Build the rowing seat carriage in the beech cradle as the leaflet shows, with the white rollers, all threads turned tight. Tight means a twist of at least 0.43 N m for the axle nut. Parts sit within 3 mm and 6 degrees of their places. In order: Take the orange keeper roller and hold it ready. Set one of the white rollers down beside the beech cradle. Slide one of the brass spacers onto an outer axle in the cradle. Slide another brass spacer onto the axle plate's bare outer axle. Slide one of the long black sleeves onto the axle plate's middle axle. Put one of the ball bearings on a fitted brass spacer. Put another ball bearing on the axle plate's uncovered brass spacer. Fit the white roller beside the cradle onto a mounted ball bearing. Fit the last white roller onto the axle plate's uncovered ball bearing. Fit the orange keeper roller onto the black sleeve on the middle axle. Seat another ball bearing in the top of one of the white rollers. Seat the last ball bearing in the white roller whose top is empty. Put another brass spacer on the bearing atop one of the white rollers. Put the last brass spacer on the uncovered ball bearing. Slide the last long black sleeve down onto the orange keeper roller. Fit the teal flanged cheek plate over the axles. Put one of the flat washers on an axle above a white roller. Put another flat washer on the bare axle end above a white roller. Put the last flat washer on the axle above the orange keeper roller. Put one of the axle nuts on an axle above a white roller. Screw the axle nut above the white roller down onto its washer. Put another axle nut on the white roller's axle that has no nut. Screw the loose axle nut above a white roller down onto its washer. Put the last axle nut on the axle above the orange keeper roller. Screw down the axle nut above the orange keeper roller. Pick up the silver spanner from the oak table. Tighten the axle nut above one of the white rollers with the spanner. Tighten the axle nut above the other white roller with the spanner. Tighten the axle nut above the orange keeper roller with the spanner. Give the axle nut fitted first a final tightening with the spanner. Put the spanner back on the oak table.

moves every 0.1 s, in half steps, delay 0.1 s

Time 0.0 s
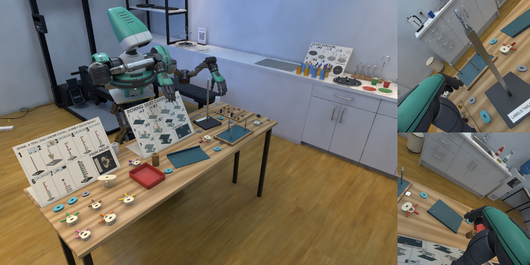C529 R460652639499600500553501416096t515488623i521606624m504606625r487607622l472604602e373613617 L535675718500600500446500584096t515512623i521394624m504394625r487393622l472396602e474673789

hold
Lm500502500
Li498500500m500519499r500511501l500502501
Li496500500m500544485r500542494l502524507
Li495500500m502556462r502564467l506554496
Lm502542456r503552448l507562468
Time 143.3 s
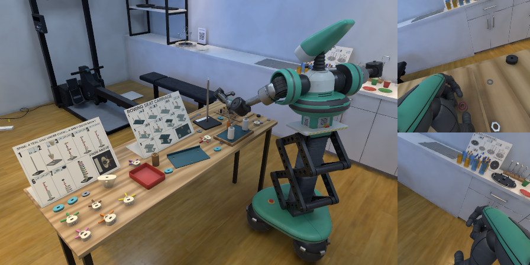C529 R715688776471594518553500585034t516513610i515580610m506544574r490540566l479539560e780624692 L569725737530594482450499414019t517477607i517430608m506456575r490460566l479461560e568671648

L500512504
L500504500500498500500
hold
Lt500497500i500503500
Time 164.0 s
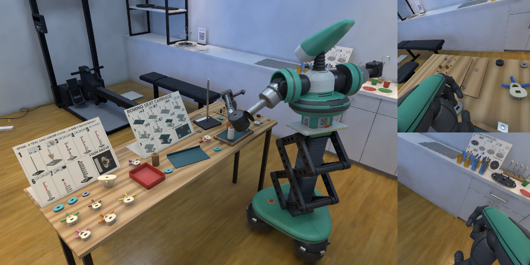C529 R715687775471594518553500585034t516513610i515580610m506544574r490540566l479539560e780624692 L568707701535594502511498401014t517474606i517433608m506457574r490460566l479461559e559668594

L479532629504432502500i500499500e534572603
L479526633504444502500
L479524635502466504500
L477520635502488504500
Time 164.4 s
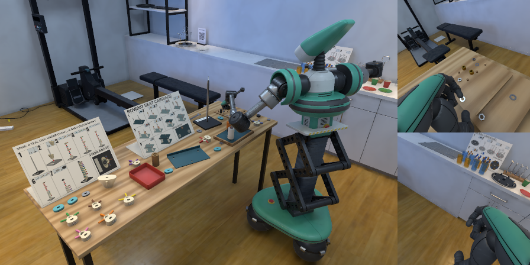C529 R715688775471594518553500585034t516513610i515580610m506544574r490540566l479539560e780625692 L562714728531594517552499415014t517474606i517432608m506456574r490460566l479461559e565680618

L475516631502512502500
L474516623502526502500
L479522593502524502500
L488530558502516502500
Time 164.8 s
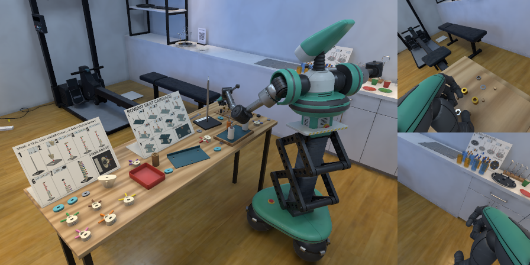C529 R715687776471594518553500585034t516513610i515580610m506544574r490540566l479539560e780624691 L557717751531594515546499411014t517474606i517432608m506456574r490460566l479461559e569678639

L495524526
hold
hold
hold
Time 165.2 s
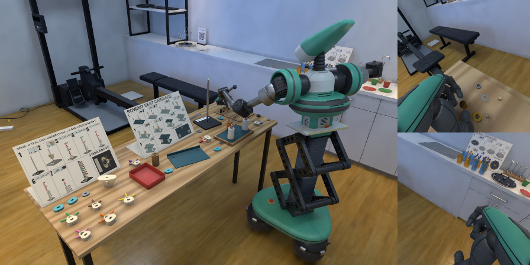C529 R715687776471594518553500585034t516513610i515580610m506544574r490540566l479539560e780625692 L555721759532594514540500408014t517474606i517432608m506456574r490460566l479461559e571674648

L494512508
L491522514
L492526512
L496524506500500502500
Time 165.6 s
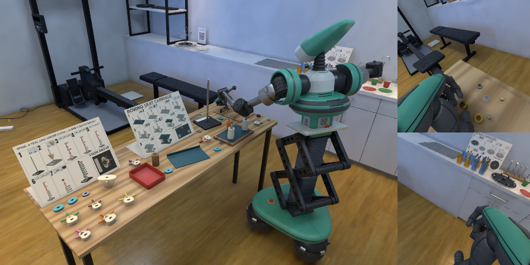C529 R715688776471594518553500585034t516513610i515580610m506544574r490540566l479539560e780625691 L554724761532594514540500408014t517474606i517432608m506456574r490460566l479461559e573673651

L498514502
hold
hold
Lt501498500i500503500
Lt501495500i501505500
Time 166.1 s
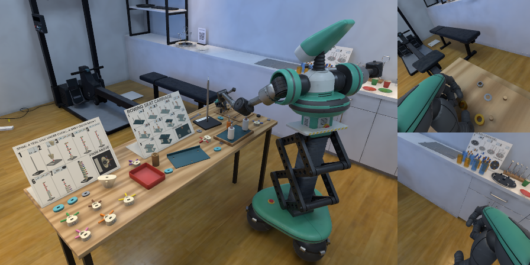C529 R715687775471594518553500585034t516513610i515580610m506544574r490540566l479539560e780625691 L554727761531594514540500408014t517474606i517432608m506456574r490460566l479461559e573673652

hold
Li500505500
Li500505500
Lt500499500i500505500
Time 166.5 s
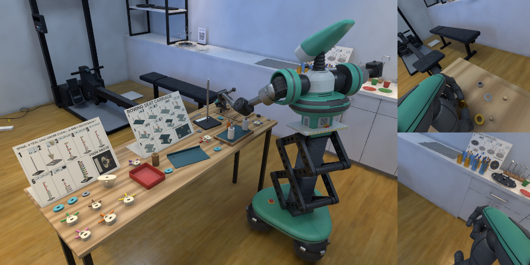C529 R715687776471594518553500585034t516513610i515580610m506544574r490540566l479539560e780625691 L554727761531594514540500408007t518469606i518438608m506457574r490460566l479461559e573674652

Lt500498500i501505500
Lt500499500i500501500
Lt500499499i500502498
Lt500496498i500504497m500500497r500500497l500499498
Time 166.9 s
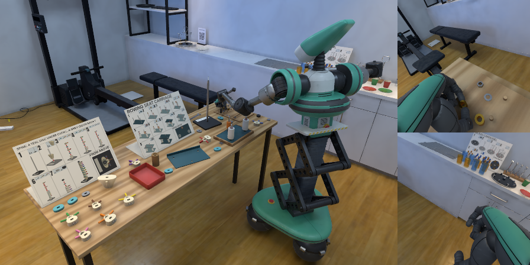C529 R715687776471594518553500585034t516513610i515580610m506544574r490540566l479539560e780625691 L554727761531594514540500408005t518468607i518441608m506457574r490460566l479461559e573674652

Lt500495498i501506497l500500497
Lm500500497r500500497
Lt500495498i501507497m500500497r500500497l501500498
Lt500494497m500500497r500500497l501499498
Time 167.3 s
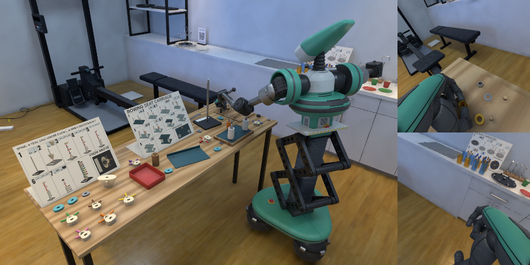C529 R715687776471594518553500585034t516513610i515580610m506544574r490540566l479539560e780625691 L554727761531594514540500408003t518467606i518441608m506457571r490460563l479461557e573674652

Lm500500497r500500497l501499498
Lm500500497r500500497l500500498
Lm500500497l500500498
Lm500500497r500499497l500500498
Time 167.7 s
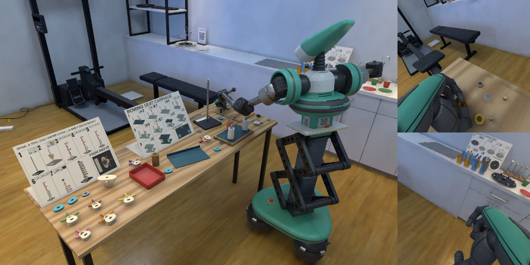C529 R715687775471594518553500585034t516513610i515580610m506544574r490540566l479539560e780625691 L554727761531594514540500408003t518467606i518441608m506456567r491460559l479460554e573674652

hold
Lm500499498l500499499
hold
L500496500m500499498r499499499l500499499
L500478498500502500500
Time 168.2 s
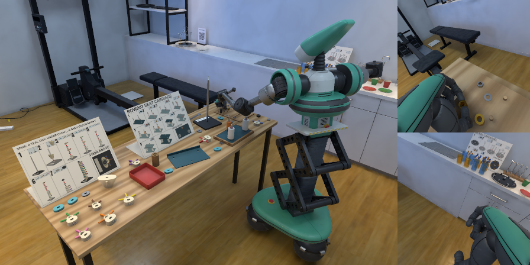C529 R715687775471594518553500585034t516513610i515580610m506544574r490540566l479539560e780625691 L554727761531594514540500408004t518467606i518441608m506455564r491459557l479459552e573674652

L502456496
L504432490500506500500r500498499l500499499
L505414482500510500500
L507392474500516498500
